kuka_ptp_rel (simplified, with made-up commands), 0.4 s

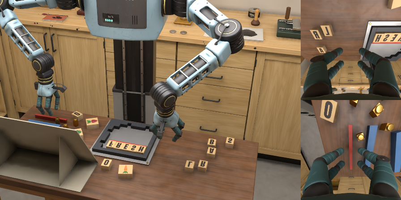R joints 66 85 -126 132 -141 52 -107, 215 -307 58, 0 0 -100, 100 -10 0, 31, tips 19 -23 131, 19 24 131, -19 24 131, -19 -24 131. L joints 81 46 -109 92 -84 81 -51, 396 233 133, -36 4 -93, -10 -99 0, 36, tips 19 26 131, 19 -26 131, -19 -26 131, -19 26 131. Torso joints 909. Base. Camera 1584 391 991, -84 -16 -51, -19 98 0

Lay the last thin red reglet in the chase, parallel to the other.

R: PTP_REL {A1 -1.99, A2 -3.45, A3 -0.47, A4 -3.48, A5 -1.73, A6 -2.34, A7 2.11}
R: GRIP(17.1)
R: SET_thumb({thumb_x 0.0, thumb_y 1.7, thumb_z -0.4})
R: SET_index({index_x 0.0, index_y -2.9, index_z -0.9})
R: SET_middle({middle_x 0.0, middle_y -2.5, middle_z -0.5})
R: SET_ring({ring_x 0.0, ring_y 2.5, ring_z -0.4})
L: GRIP(36.1)
